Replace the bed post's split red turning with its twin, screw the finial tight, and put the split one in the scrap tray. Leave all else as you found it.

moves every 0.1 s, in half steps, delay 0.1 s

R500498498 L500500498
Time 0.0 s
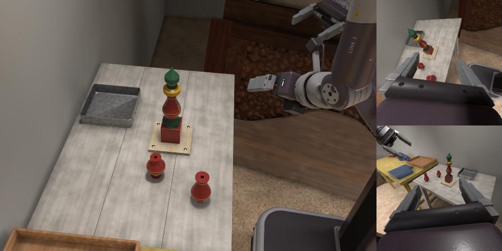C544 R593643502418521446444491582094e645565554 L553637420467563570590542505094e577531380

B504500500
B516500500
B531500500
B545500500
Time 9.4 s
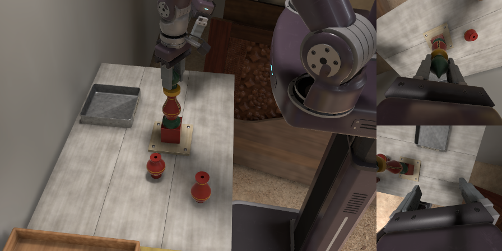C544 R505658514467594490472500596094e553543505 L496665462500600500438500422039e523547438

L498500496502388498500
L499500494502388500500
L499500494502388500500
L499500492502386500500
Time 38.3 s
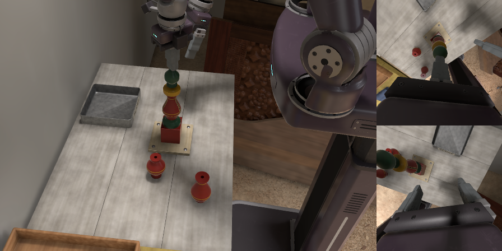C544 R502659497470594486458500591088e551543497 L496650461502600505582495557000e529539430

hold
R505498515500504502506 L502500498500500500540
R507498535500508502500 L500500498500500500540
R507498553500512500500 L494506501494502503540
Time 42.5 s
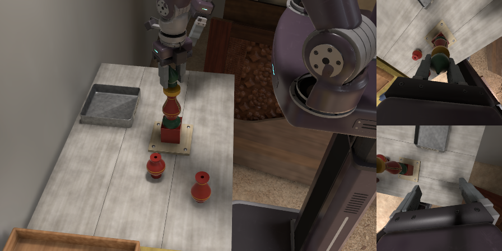C544 R504659514467594491472500596094e552543505 L496664461500600498584501555041e524549436

hold
hold
L494500503502510502521
L501498506504526500500
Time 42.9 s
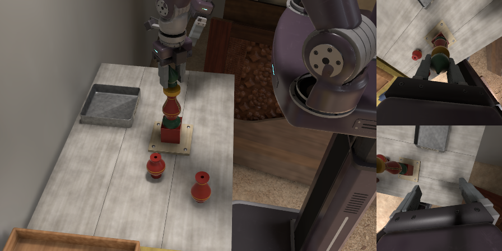C544 R504659514467594490472500596094e552543505 L496664461500600498584501555041e524549436

L508498505502558500500
L508496501500586500500
L506498497500602502500
L504498496500606502500
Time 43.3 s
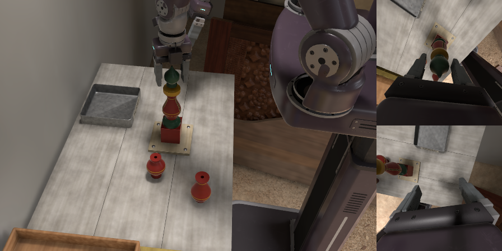C544 R503659514467594490472500596094e552543505 L496664463500600500598500519062e525549436

L502498498500606500500
L500498498498606500500
L500500498498606500500
L502500498500600500500
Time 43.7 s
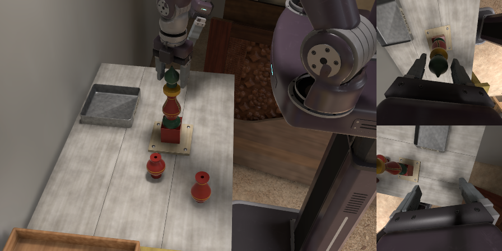C544 R503659514467594490472500596094e552543505 L496664463500600500584500446062e525549436

L502498498500564500500
hold
hold
hold
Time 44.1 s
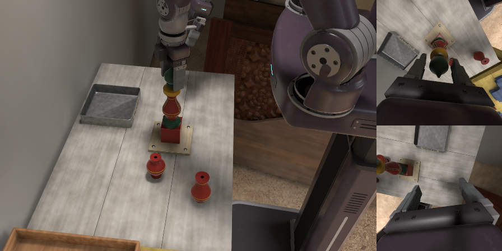C544 R503659514467594490472500596094e552543505 L496664463500600500549500413062e525549436

hold
hold
L502498496502502500460
L503500494502502500460
L502500496500494500460
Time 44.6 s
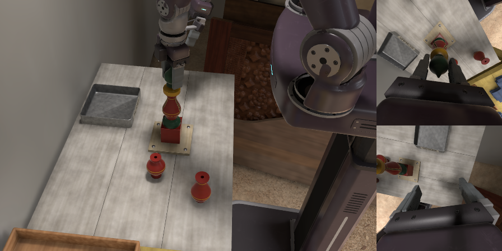C544 R503659514467594490472500596094e552543505 L496664463500600501549501413040e525549436

L502500496500480500490
L502500496500446500490
L502500496500412500490
L502498496500394498500
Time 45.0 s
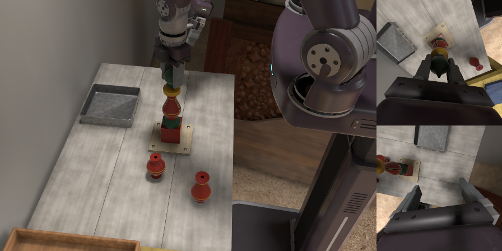C544 R503659514467594490472500596094e552543505 L496664463500600500570501429040e525549436

L503498494502390498500
L503496494500390498500
L503496494500390500500
L503496494500392500500
